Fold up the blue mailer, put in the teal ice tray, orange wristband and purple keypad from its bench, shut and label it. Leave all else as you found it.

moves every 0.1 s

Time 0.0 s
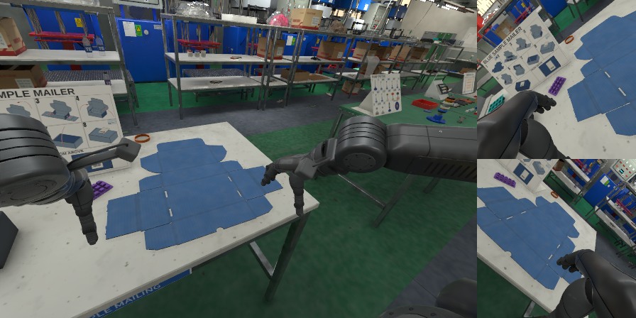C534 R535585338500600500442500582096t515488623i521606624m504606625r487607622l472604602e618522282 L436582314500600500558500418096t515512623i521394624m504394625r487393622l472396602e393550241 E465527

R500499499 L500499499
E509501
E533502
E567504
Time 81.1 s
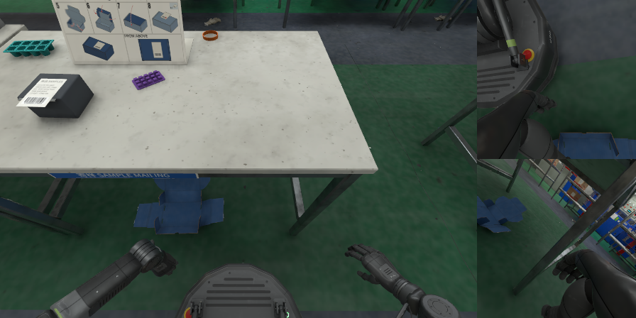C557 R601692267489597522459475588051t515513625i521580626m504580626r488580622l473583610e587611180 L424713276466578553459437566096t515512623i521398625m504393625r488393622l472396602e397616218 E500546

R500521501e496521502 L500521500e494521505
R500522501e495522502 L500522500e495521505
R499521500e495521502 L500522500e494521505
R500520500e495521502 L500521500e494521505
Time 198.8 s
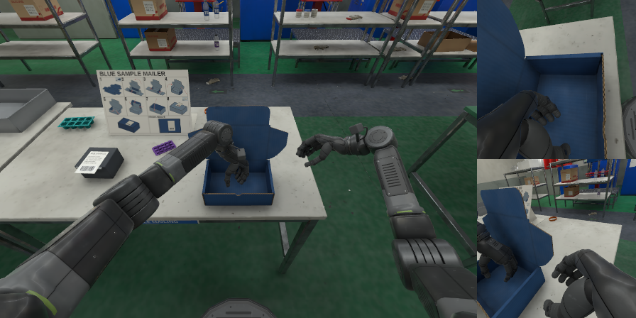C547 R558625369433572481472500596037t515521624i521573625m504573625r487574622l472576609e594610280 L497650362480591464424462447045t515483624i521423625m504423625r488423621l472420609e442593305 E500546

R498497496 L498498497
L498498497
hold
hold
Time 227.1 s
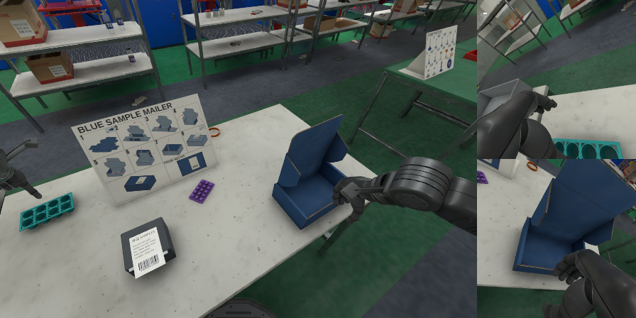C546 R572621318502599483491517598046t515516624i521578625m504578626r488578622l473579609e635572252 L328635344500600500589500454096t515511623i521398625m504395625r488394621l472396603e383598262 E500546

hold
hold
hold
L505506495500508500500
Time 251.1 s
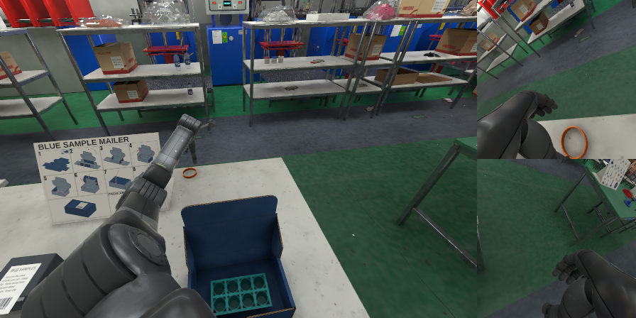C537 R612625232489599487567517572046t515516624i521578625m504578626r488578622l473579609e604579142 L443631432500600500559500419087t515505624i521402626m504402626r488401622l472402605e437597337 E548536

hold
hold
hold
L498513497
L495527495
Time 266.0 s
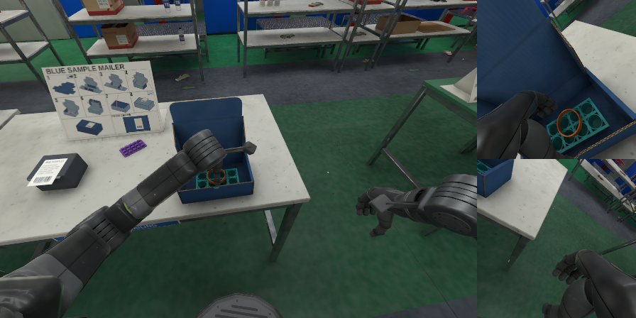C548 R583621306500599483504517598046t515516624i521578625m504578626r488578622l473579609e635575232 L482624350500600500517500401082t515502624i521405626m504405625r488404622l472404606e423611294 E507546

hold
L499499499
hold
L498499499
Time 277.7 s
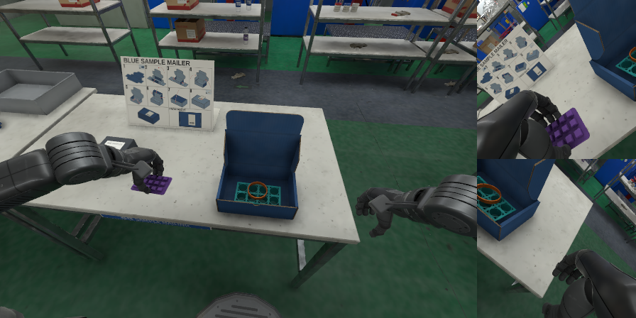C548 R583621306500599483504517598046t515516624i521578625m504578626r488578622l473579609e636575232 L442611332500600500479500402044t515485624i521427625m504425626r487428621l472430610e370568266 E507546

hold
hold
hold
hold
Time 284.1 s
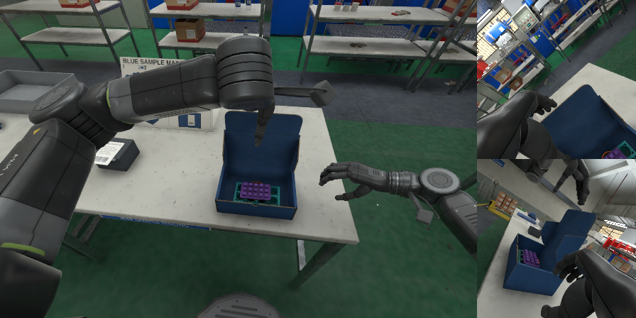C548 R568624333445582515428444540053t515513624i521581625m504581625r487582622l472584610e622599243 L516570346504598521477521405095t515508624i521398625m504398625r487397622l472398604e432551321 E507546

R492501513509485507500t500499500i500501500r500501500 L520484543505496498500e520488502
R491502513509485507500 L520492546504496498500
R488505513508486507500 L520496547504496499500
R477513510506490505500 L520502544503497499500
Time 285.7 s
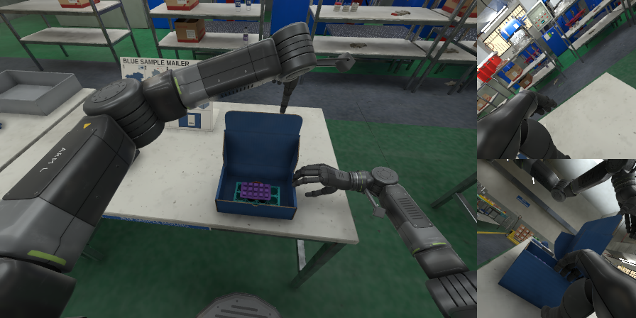C548 R553637341430570511431429510060t515512624i521587625m504588625r487584622l472585610e604610262 L532574378503597525488526404095t515508624i521398625m504398625r487397622l472398604e452551322 E507546

Ri499489500m500490500 L497502484
Rm500489500 L495504470
Ri500488500m500489499r500497500 L494505462
Ri500488500m501488499 L494507461e491503501
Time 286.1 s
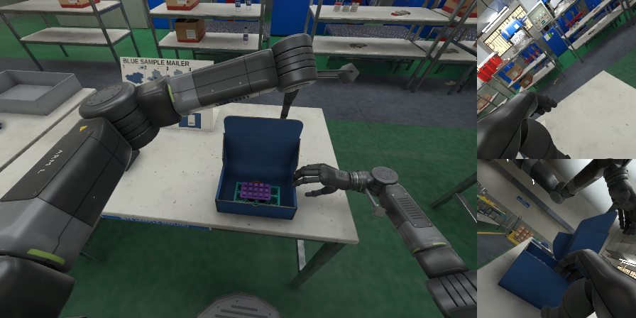C548 R553637341430570511431429510059t515512624i521586625m504586625r487583622l472585610e604610262 L531575370503597526488526404095t515508624i521398625m504398625r487397622l472398604e449553322 E507546

Ri500488500 L494510462t501501500
Ri500488500m500488499 L494513464
Ri500487500m500488499 L495515465
R500509498m500488499 L495519466t500503499
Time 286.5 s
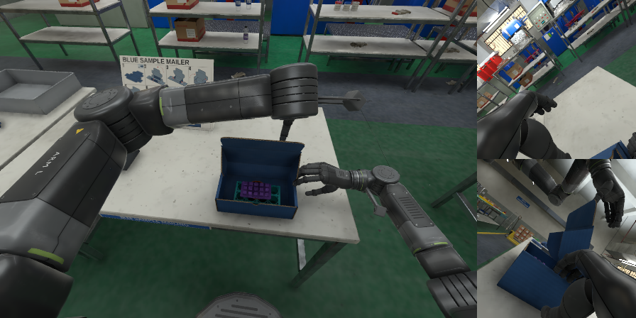C548 R553635341429570511431429510057t515512624i521585625m504584625r487582622l472585610e604610261 L529579354504596526488526404093t515506625i521398625m504398625r487397622l472398604e447555322 E507546

Ri499487499m500488499r501500500 L496521468t500504499
Ri499487499 L496523469e500504499
Rm500488499r500501500 L496525471e501497499
Ri500487499 L496526474t500503499e502504499
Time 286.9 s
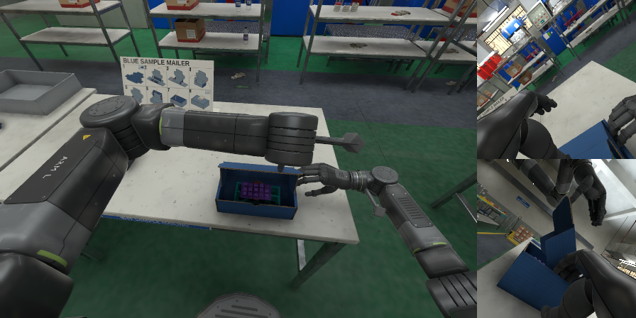C548 R553636341429570511431428510056t515512624i521584625m504583625r488581622l472585610e604610262 L528589341504596526488526404095t515508624i521398625m504398625r487397622l472398604e446558322 E507546

Ri500486499m501488499 L496530475t500503499e503514499
Rr500501500 L497531477e504518498
Rm501487499 L497532480e505520497
R501509498m500487498 L498534482e504521497
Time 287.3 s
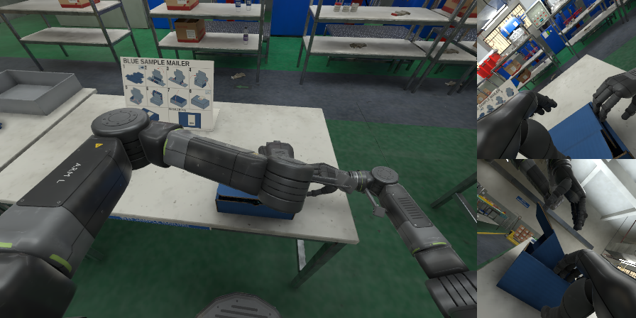C548 R553636341429570512431428510056t515512624i521583625m504583626r488583622l472585610e604610262 L526603330503597526488526404096t515509624i521398625m504398625r487397622l472398604e448565322 E507546

R500505498i499486499 L498536485501500500500t499502499e504521496
R500500498 L498534488502500500500e503519496
R500496498 L498524492
R501493500499501496500t500502500i500494499m500495499r500497500l500498500 L498513496501500500500
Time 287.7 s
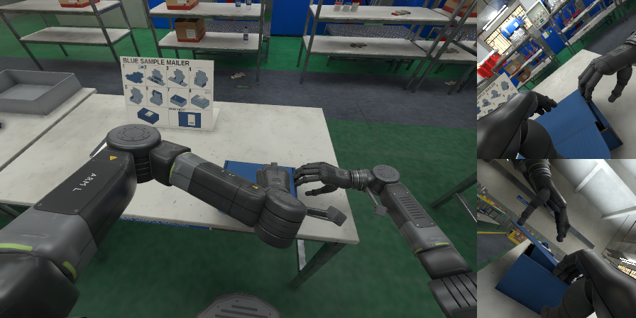C548 R552635341430571511430429511051t515512624i521578625m504578625r488583622l472585610e605610261 L526616324503596527488527405096t515510623i521398625m504398625r487397622l472398604e449573320 E507546

R506487510498501490500 L498506499t500500499
R510480520497500484500t500502500i500498500m500499501 L497505499501500500500t500499500
R510477526497500481500t500502500i500502501m500502501r500497500l500497500 L497505499t500498500
R505480526497500480500t500502500i500504501m500503501l500499500 L496506499502500500500t500496501
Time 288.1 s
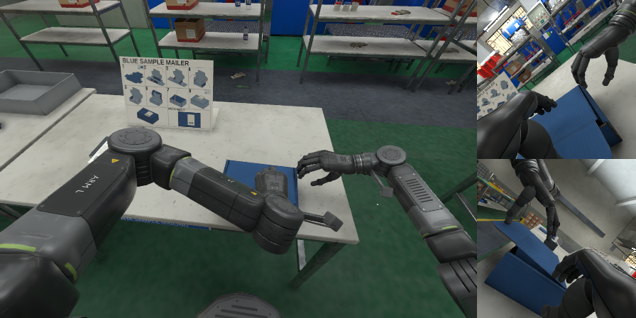C548 R556628348445583508418445513045t515514624i521574625m504575625r488579622l472582610e607602268 L525619324503596528488528405096t515510623i521398625m504398625r487397622l472398604e448575319 E507546

R494488525497501480500t500503500l500498500 L497505499t500495501
R484496525497501480500t500502500 L497505498t500496501
R477502525497501480500 L497506498501500499500t500496501
R475503526497500480500 L497506499t500498501
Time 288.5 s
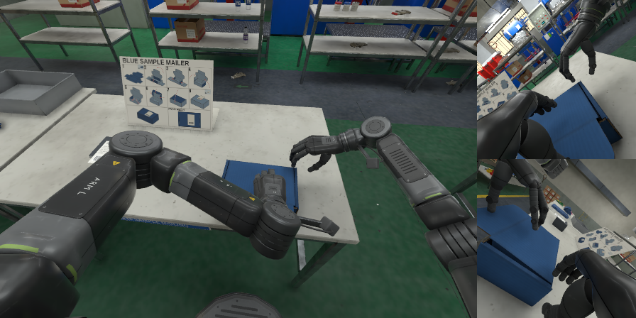C548 R553627357468595505407468516046t515516624i521577626m504577625r488578622l472580610e602593281 L524621323503595530488530405093t515506624i521398625m504398625r487397622l472398604e448576319 E507546

R474504525497500480500 L498506499501500500500
R471505524498501481500 L498505498502500500500
R462511516499501486500 L498505498
R455515506499500492500e470497516 L498506498502500500500
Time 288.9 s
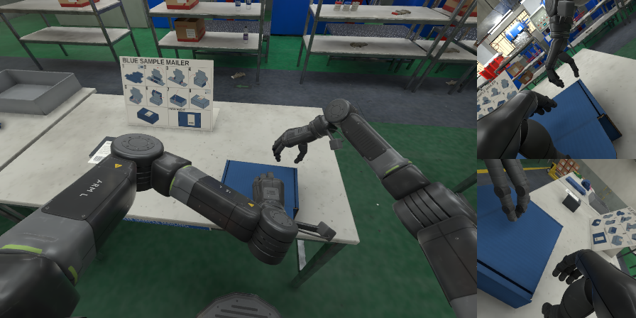C548 R541630368497600500402497517046t515516624i521577626m504577625r488578622l472580610e589586293 L524624323504595532489532406091t516504625i521398625m504398625r487397622l472398604e448578318 E507546

R458515495500500496500 L497511499506500499500
R470510490 L497515499510500499500e504506498
R484506491 L498517502511500499500
R495501496500500501500 L500515505510501499500
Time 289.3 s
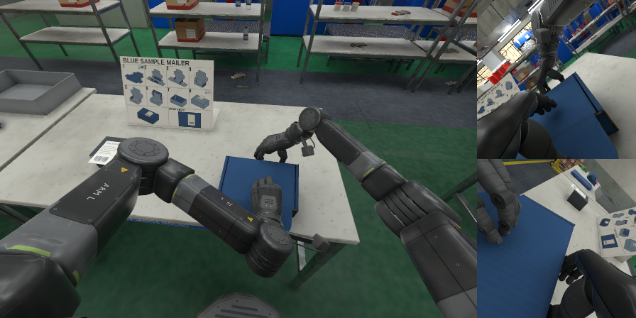C548 R528635366501600500402501518045t515516624i520576626m504577625r488578622l472580610e584588295 L523629324505591541489542410094t516507624i521398625m504398625r487397622l472398604e450580317 E507546

R499501498i501501500 L500514508511500499500t499497500
L500513509512500498500e504512495
L499509506509500499500e501511496
Ri502502500 L498505502e500508497
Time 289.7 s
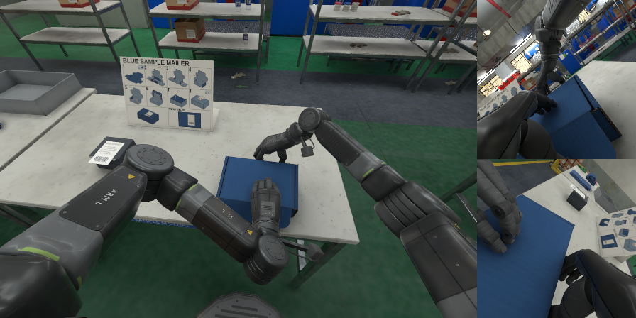C548 R528636366500600500402500518045t515516624i520576625m504577625r488578622l472580610e584588295 L524633326507585553490553416093t515506624i521398625m504398625r487397622l472398604e451584316 E507546

L497506496503500500500e499512495
L497507489504500500500e499520491
L496506483504500500500m501501500e499524488
Ri502502500 L496504480504500500500e499525487
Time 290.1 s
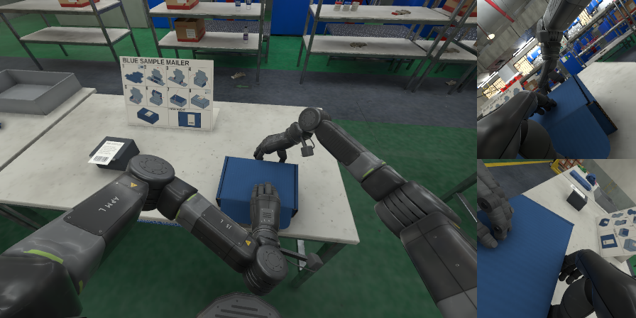C548 R528636366500600500402500518045t515516624i521577625m504577625r488578622l472580610e584588295 L523634322507583556490556418093t515505624i521396625m504396625r487397622l472398604e450590313 E507546

L497502479505500499500m501502500e497529483
L497501481506500499500m500502500e491537476
L497500488m500501500e491529480
Ri499499500 Lt500502500m499500500
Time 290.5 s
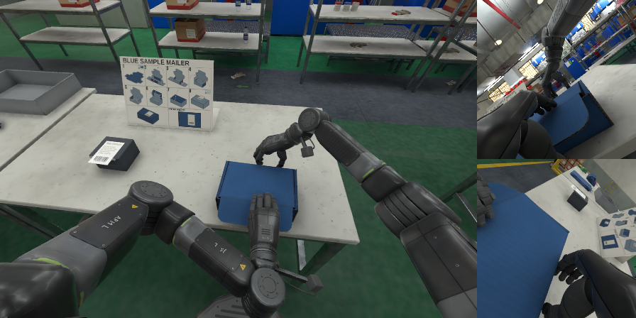C548 R528636365500600500402500518046t515516624i523578625m504577625r488578622l472580610e584589295 L522635315508579561490561421092t515504624i521397625m505397625r487397622l472398604e448603305 E507546

Lt500504500
hold
hold
Lm500501500
Li500501500
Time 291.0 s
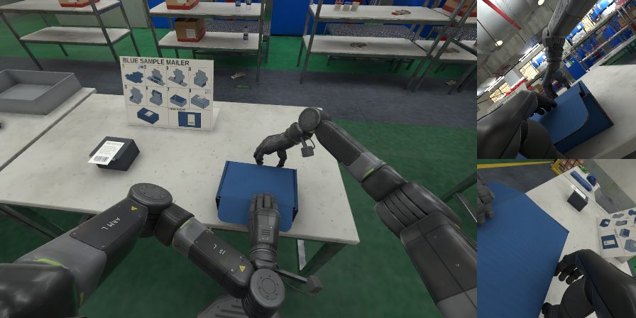C548 R528636365500600500402500517046t515516624i522578625m504577625r488578622l472580610e584589295 L522635315508579561490562422096t515508624i521397625m504397625r487397622l472398604e448603305 E507546

R498498498 L500499498m500501501
hold
hold
Li499501500
hold
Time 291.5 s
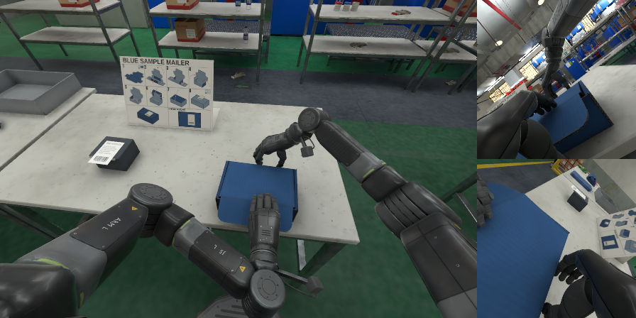C548 R528635365500600500402500517046t515516624i522578625m504577625r488578622l472580610e584589295 L522635315508579561490561422096t515508624i521398625m504397626r487397622l472398604e448603305 E507546

L499498500497500500500i500501501m500502500e496502498
L499496502493502501500e489504497
L499495504489503502500e484506495
L500494505488503502500m500501500e484507494
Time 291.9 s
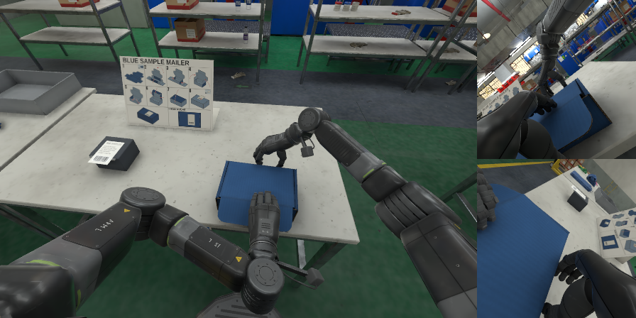C548 R528635365500600500402500517046t515516624i522578625m504577625r488578622l472580610e584589295 L522634316508585551487552416095t515508624i521398626m504399626r487397622l472398604e444605304 E507546

L500493507489502501500e488503496
L501492511491501501500
L502491515
L502489515500500500500m500499500
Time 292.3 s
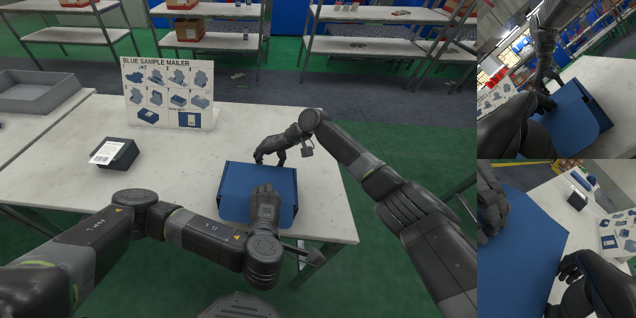C548 R528635366500600500402500518046t515516624i521578625m504577625r488578622l472580610e584589295 L523631320507591542485543411096t516512623i521398626m504399625r487397622l472398604e441605303 E507546

Ri500499500 L502489514503500500500i500499500
L501488515t499495502
L501488516t499491503i500501500m501501500r500501500l501501500
Ri502498500 L501489517t498488504i500502500
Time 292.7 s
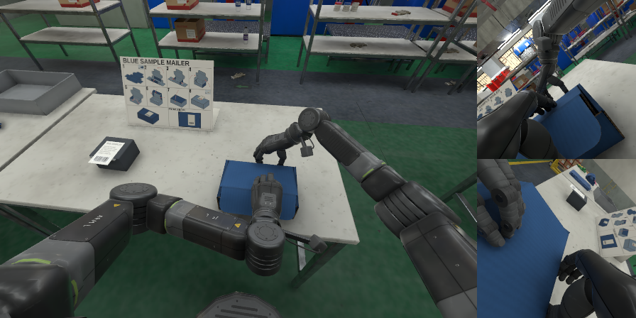C548 R528635366500600500402500518046t514516624i519579625m504577625r488578622l472580610e584589295 L524627325507590544485544412096t516518621i521398625m504398625r487397622l472399604e441602306 E507546

L502490517t499483505i500499500m500499500r500502500l500501501
Ri502497500 L501491517t499484505e498490507
Ri503497500 L501494518500500500500t499487504i501500500m499500501e498490507
L502497518499500500500t499491502i500503501m500503501
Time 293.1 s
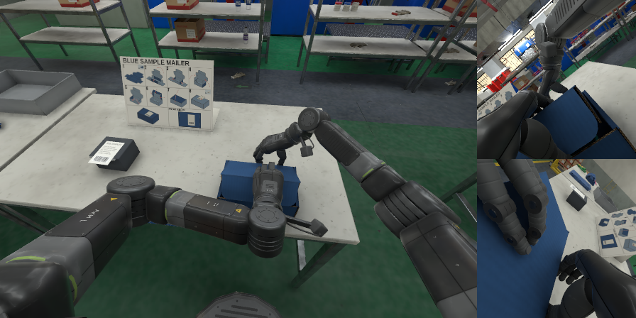C548 R528635366500600500402500518046t514516624i520578625m504577625r488578622l472580610e584588295 L525623332508589544485545412096t517509624i521397625m504396626r487399622l472400604e441599308 E507546

Rt502500500i503497500 L502499516497500501500
Rt501500500 L501501514495500501500t498496501m500502500
L500500511491500501500t498495501i500503501m500502500l500501501
L500496508486499502500t499492501i500501500l500502501
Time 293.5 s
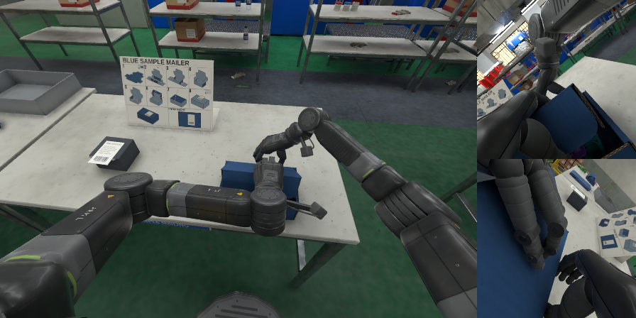C548 R528635365500600500402500518045t516516624i522577625m504577625r488578622l472580610e584589295 L526623337507593537484538409093t516507625i521399626m504399626r487399622l472400605e440597309 E507546

L500496504486500503500
Rt499500500 L499503500492500502500t499494501i500501500
L499507498t499496501i500502501m500503500
hold
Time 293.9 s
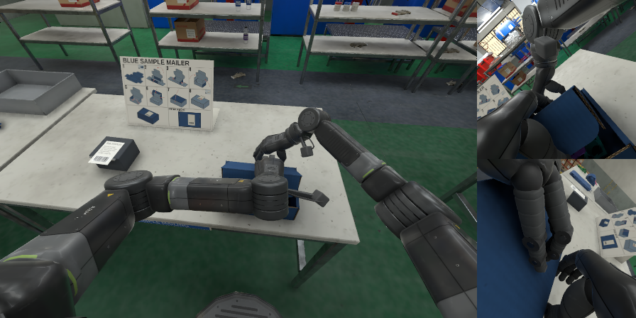C548 R528635365500600500402500518045t515516624i522577625m504577625r488578622l472580610e584589295 L526622338505596526484527405092t516505625i521398625m504398625r487399622l472403606e442596310 E507546

hold
Ri500499501
hold
L499503500
Ri500498500 L499503503
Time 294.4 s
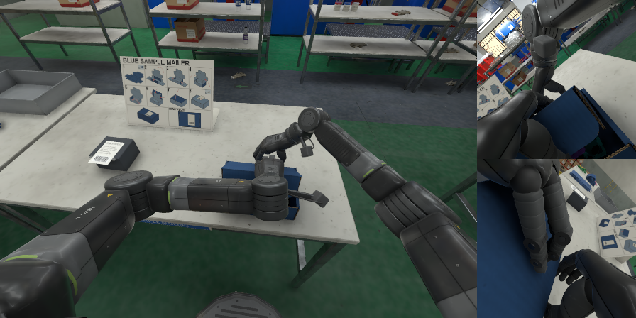C548 R528635365500600500402500518046t515516624i521578626m504577625r488578622l472580610e584589295 L526623338505596527484527405092t516505625i521397625m504398625r487399622l472403606e442596310 E507546

L500502505
Ri501498499 L500501506e500495503
L500501505
hold
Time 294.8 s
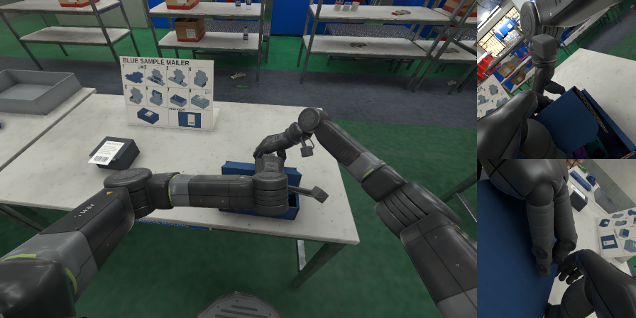C548 R528635365500600500402500518045t515516624i521577625m504577625r488578622l472580610e584589295 L526623340504597526484526405089t516504625i521400626m504400625r487399622l472403606e441595310 E507546

Lt500495501i500503501l501500500
hold
Ri500499500
L499501496498500500500l499500500
L498504490496500501500
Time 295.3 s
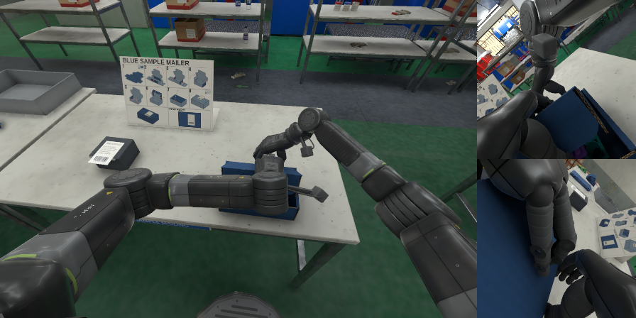C548 R528635365500600500402500518045t515516624i521576625m504577625r488578622l472580610e584589295 L526623339504597524484525404089t516503625i521399626m504399625r487399622l473403606e441595310 E507546

L497506486491500502500
Ri500501500 L497505486485500503500
L498503489482500503500t500497500m500504500
L499502492481500503500
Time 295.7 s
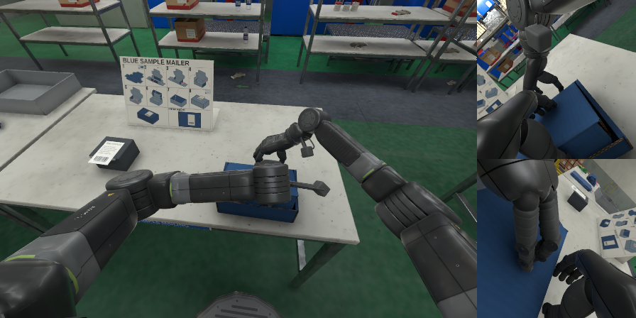C548 R528635365500600500402500517045t515516624i521577625m504577625r488578622l472580610e584589295 L525625334501600505483505402092t516504625i521398625m504397625r487399622l472404607e443596310 E507546

L499505494480500503500t499493501i500504501m500504501
L499508497479500504500t499492501m500506501e507494504
L500509499482500503500t499491501i500504501r500501500e505491505
Lt500494501i500501500
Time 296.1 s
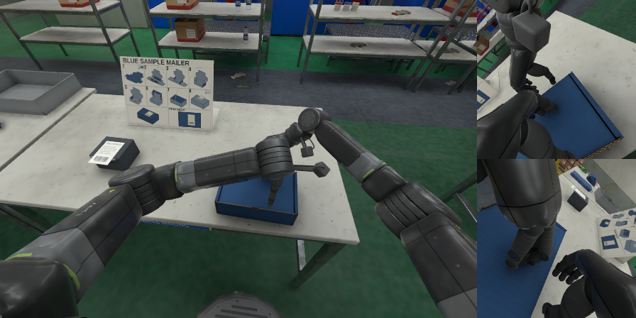C548 R528635365500600500402500517045t515516624i521577625m504577625r488578622l472580610e584589295 L525626333497598482484481403079t515496626i521405627m504399624r487400622l472404607e445594311 E507546

L499504497t500494500i500501500m500505501l500499500
Lt500494500i500501500m501505501r500501500
Lt500494500r500502500
R500499499 Lt500495500i500500499m500507501l500501500
